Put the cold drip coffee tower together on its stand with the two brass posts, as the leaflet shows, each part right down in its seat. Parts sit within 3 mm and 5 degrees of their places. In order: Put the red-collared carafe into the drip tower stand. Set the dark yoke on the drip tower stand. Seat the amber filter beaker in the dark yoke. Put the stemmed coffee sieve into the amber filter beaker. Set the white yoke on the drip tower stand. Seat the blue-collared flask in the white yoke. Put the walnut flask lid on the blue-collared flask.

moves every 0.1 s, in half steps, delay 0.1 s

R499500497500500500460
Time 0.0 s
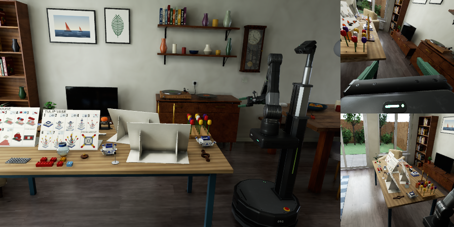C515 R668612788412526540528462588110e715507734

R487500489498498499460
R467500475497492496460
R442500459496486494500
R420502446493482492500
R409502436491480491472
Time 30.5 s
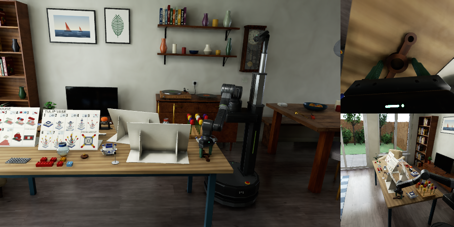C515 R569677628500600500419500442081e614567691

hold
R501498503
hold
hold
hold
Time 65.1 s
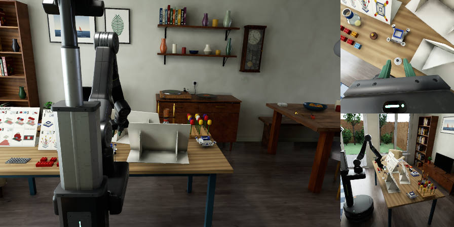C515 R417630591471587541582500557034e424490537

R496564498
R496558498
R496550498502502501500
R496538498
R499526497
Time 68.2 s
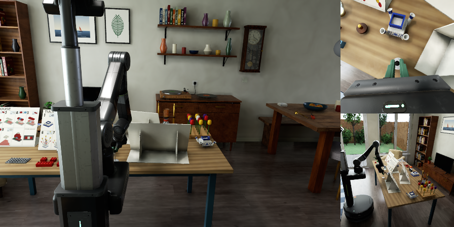C515 R414655594472587542584500555012e431511564

R474442499500494500500
R456442499499492497500
R436446498499488497500
R419448498500484500500
R414450498502484501500
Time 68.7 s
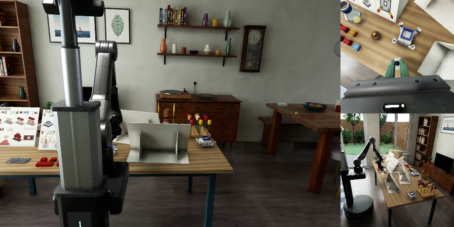C515 R403640594470587539579500561012e418499550

R416452499502484501500
R417452498499484502500
R417452498499484502500
R414450498500484500500
R410448499500486500500
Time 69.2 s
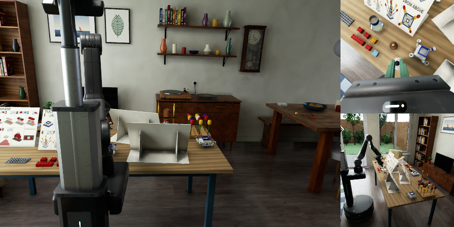C515 R380628594464587534569500573012e404491537

R407446499500486500500
R408446498501486503500
R408446498501486503500
R407444499500486500500
R407444499500488500500
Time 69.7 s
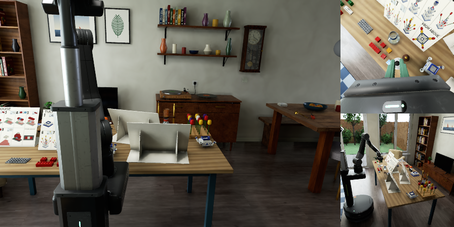C515 R355614594459587529558500581012e396488525

R407446499499488502500
R407446499501490503500
R409446500501490503500
R410446499499490502500
R410446499500490500500
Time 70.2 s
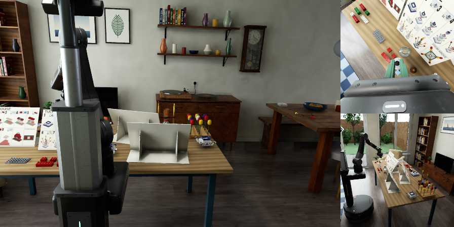C515 R329599594456587525550500587012e391487519

R407446499500492500500
R409446500501494503500
R413448500501494503500
R421452497499494502500
R441462498500496500500
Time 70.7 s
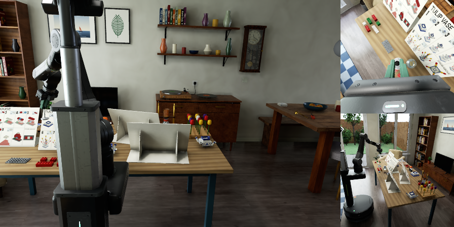C515 R305585594455587522544500590012e383489518

R461472499
R482486500501498503500
hold
hold
R504498497
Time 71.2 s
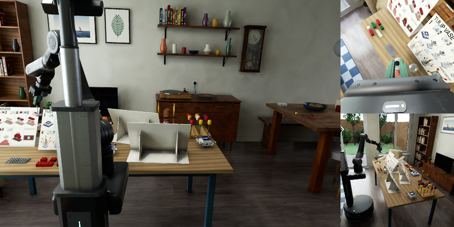C515 R297581594454586521542501591012e379491518

hold
hold
R504498497
hold
R504496497
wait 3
B500499500
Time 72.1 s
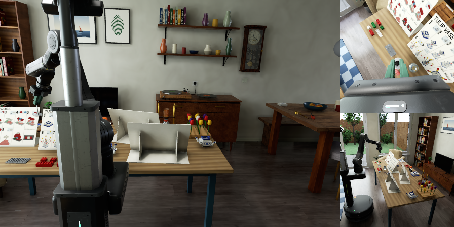C515 R297581593454586521542501591012e380491518

B499497502
B497494504
B495490507
B493487509
B492484511
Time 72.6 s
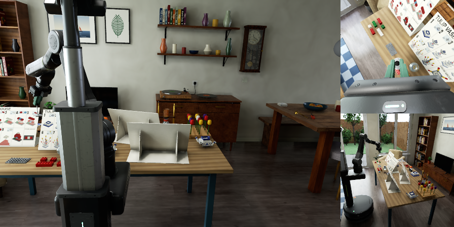C515 R299581590454586520541501591012e382491516

B491481513
B489477516
B487474518
B486472520
B485469522
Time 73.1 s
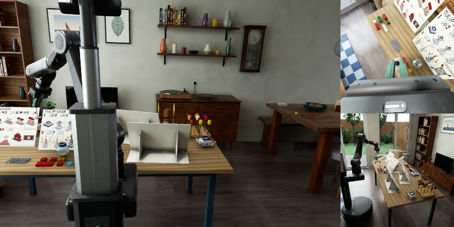C515 R304581578452586517536501593012e391491510

B484465524
B483462525
R505498498500500500500 B481460527
B480457530
B479454532
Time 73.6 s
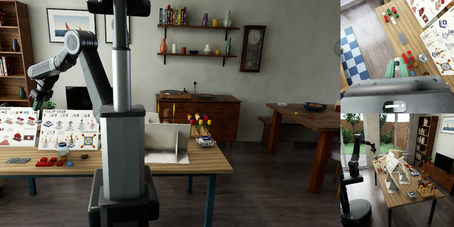C515 R315581559451586513527501596012e407491499

B478452533
B477450534
B476447536
B475445538
B473443539
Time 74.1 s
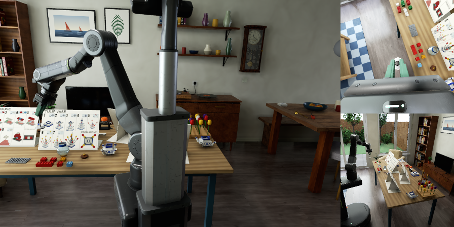C515 R333581535450586506514501599012e431491488

B473441540
B472439542
B472438543
B471436544
B471435545
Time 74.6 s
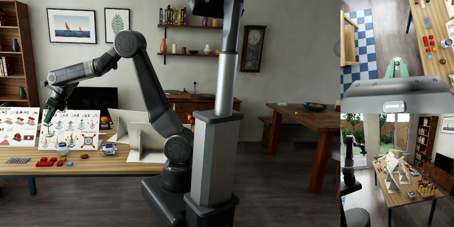C515 R358581509450586499498501600012e461491477

B470433546
B470432546
B469431546
B469431547
R502498501 B469431548
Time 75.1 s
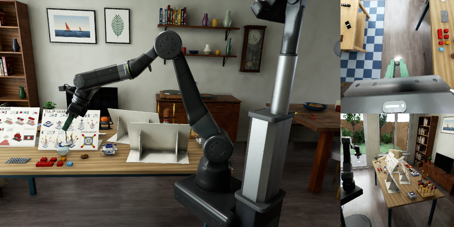C515 R390581485451586490481501598012e497491472

B469430548
B468429548
B468429548
B469429548
B469430548
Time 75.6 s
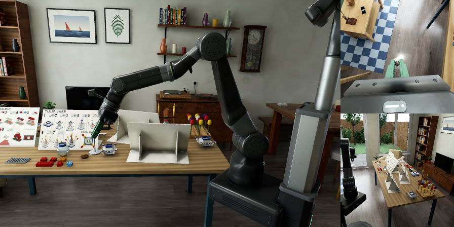C515 R428581466453586481464501593012e535491473

B469430548
B469431548
B469431547
B469432547
B470433546
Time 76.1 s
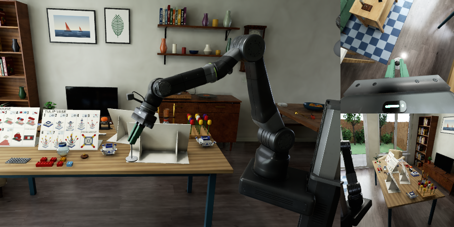C515 R467581454457586473448501585012e572491480

B471434545
B471435544
B471437543
B472439542
B473441541
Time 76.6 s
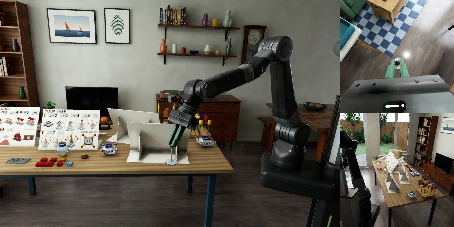C515 R506581450462586467434501575012e605491493

B474442540
B475444538
B475446537
B476448535
B477451534
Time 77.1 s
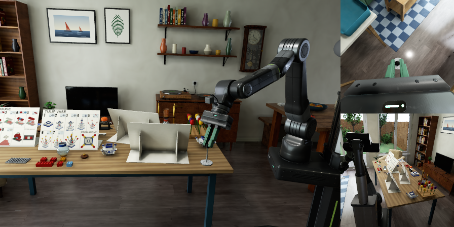C515 R539581452468586461424501565012e632491509

B479454532
B480456530
B481458528
B481461527
B483464525
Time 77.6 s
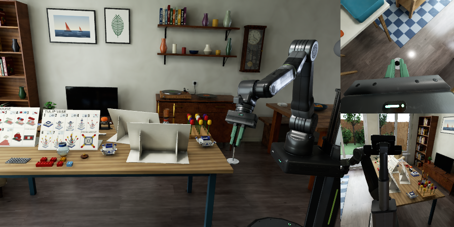C515 R565581457472586458417501556012e651491524

B484468523
B486471521
B487473519
B489476516
B490479514
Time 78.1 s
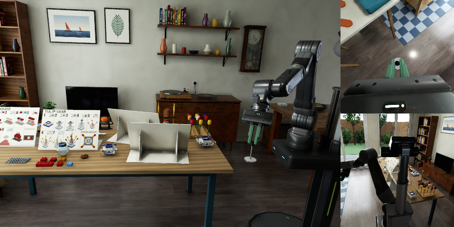C515 R583581461476586456413501549012e664491536

B491483512
B493486510
B495489507
B496492505
B498496503
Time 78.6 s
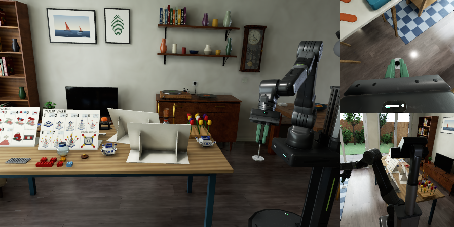C515 R592581464477586455411501546012e670491543

B499498502
B499497501
B498494502
B497489504
B496485506
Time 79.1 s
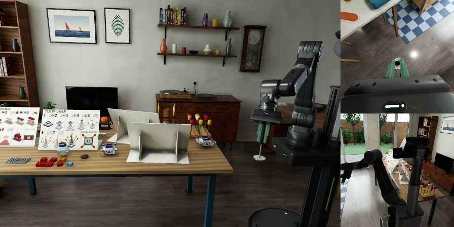C515 R593581465478586455411501545012e671491545

B494481508
B493478509
B492474510
B491470511
B490466513
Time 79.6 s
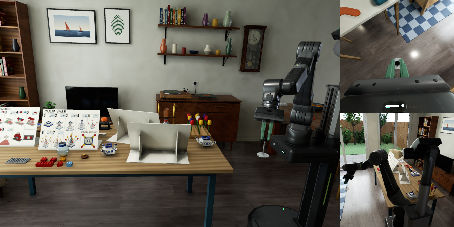C515 R600581473479586454409501542012e676491554

B490463515
B489460516
B487457517
B486453519
B486450520
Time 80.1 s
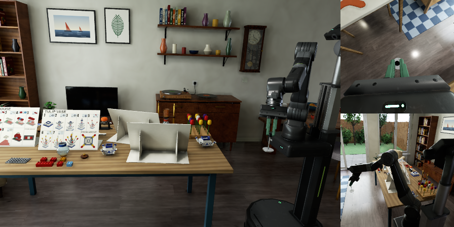C515 R612581488482586453407501537012e682491573

B485447521
B484445522
B483442523
B483439524
B482437525
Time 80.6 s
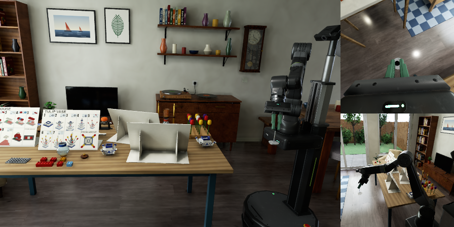C515 R628581510486586452404501529012e691491599

B482435525
B481434526
B481432527
B481430528
B480429528
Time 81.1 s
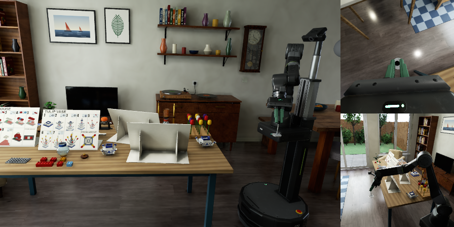C515 R644581537491586451402501520012e698491632

B480428528
B480427528
B480427529
B479426529
B479426529
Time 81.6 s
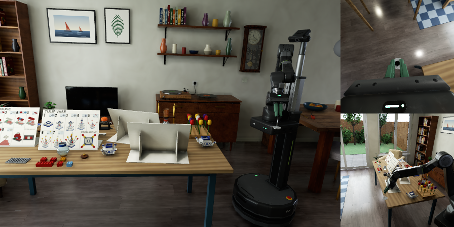C515 R658581569496586450400501509012e701491668

B479426529
B480426530
B480427529
B480428529
B480428528
